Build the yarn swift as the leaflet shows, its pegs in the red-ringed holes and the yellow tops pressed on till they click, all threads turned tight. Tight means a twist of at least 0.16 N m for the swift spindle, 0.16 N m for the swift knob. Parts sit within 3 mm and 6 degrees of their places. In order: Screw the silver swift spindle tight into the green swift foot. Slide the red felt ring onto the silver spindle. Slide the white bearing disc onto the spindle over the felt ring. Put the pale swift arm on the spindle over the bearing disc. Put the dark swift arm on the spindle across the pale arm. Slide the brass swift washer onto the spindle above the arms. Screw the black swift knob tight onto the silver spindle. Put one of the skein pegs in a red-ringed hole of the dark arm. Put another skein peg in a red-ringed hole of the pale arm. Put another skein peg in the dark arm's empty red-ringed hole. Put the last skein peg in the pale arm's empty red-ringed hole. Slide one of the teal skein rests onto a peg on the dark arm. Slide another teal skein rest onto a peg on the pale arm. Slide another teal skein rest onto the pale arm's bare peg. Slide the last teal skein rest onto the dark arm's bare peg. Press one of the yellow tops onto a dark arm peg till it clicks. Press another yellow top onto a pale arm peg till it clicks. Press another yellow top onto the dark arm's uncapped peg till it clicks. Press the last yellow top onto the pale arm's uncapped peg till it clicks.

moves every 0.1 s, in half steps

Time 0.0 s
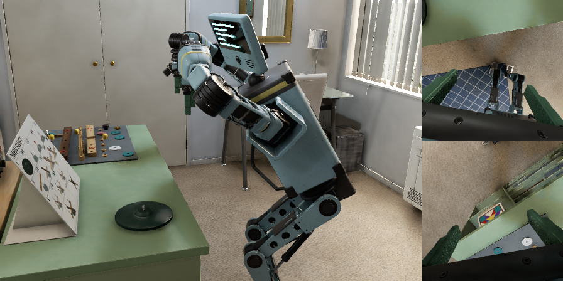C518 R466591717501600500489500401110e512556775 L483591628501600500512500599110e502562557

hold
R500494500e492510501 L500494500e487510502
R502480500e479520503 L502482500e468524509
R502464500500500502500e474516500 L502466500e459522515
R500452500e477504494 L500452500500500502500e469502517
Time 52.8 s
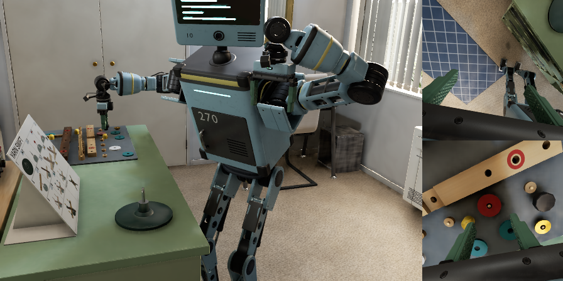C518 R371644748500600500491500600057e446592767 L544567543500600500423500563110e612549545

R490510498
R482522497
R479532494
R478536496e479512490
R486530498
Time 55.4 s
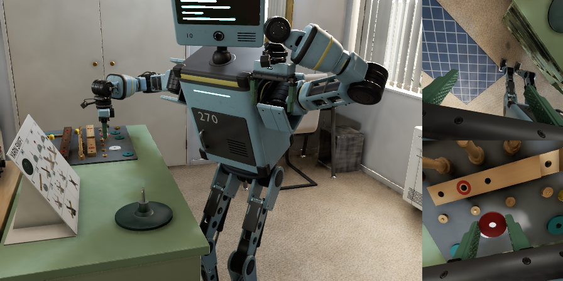C518 R385640696499600501474499597042e429590760 L544567543500600500423500563110e612549545

R540490395498490500500e432478460
R540488395498490500500e427472453
R542490398498490500500e424466444
R542490398498490500500e421460430
R542490398500490498500
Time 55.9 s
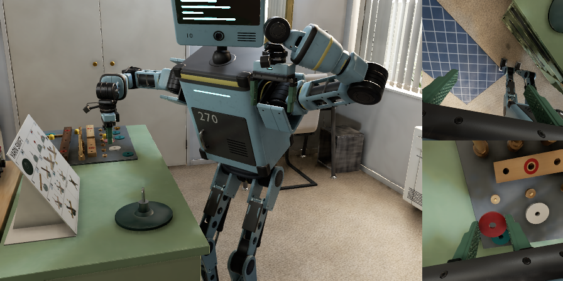C518 R395637671499600500466500594042e408582746 L544567543500600500423500563110e612549545

R542490396500490500500
R544490398498490500500
R546490398498490500500
R546490398498490498500e448446379
R544490398498490498500e460448377
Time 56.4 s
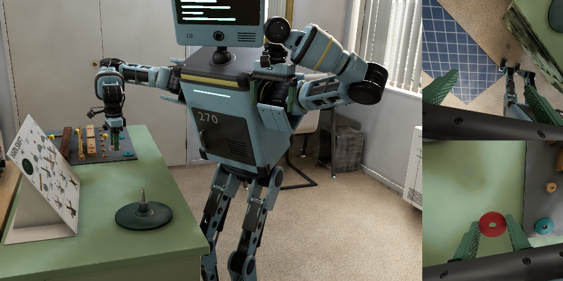C518 R407634640500600500457500590042e390568717 L544567543500600500423500563110e612549545

R544488398498490500500
R546490398500490500500
R548490401500490500500
R548490401498490500500
R548490399498490500500
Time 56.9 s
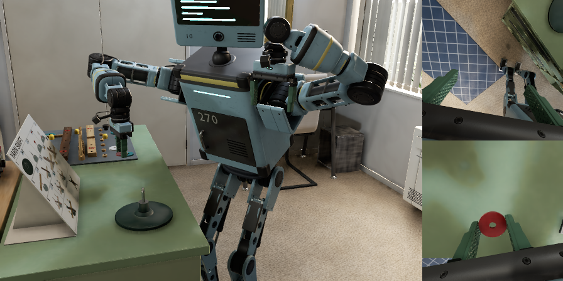C518 R420631613500600500449499586042e386559683 L544567543500600500423500563110e612549544

R548490401498490500500e521482388
R549490401498490500500e528482393
R549488401498490500500
R549490401500490500500
R549492401500490500500
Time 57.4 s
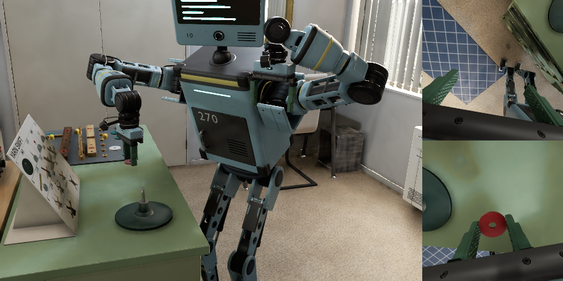C518 R431629589500600500442500581042e395556654 L544567543500600500423500563110e612549545

R551490401498490500500
R551490403498490500500
R551488403500490500500
R551488403500490500500e573502419
R548492409498490500500
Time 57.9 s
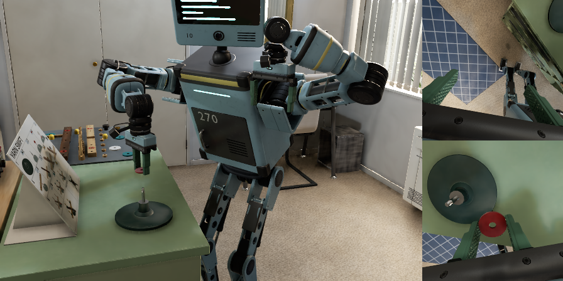C518 R445626563500600501435500576042e411558630 L544567543500600500423500563110e612549545

R543492416498492502500
R533498437498494502500
R524504455
R512514476498498500500
R504518490500498500500
